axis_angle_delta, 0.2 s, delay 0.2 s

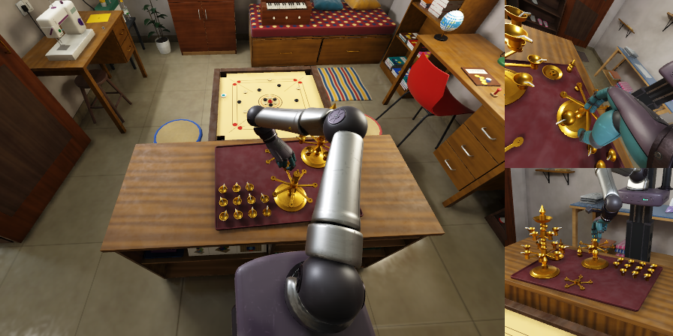R 558 -41 965, 0 -10 -100, -73 -67 7, 41, tips 15 19 124, 24 75 125, 6 75 126, -10 41 66, -22 39 60. Base. Head -6 54. Camera 15 146 1713, 58 -6 -81, -10 -100 0

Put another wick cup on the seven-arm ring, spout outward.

position: -4.4 5.1 -2.9; rotation: 0.06 0.04 -1.00 33.9; gripper: 4.1; thumb: 0.0 0.0 0.0; index: 0.0 0.0 0.0; ring: 0.0 0.0 0.0; little: 0.0 0.0 0.0
base: 0.0 0.0 0.0
head: 0.0 -0.1
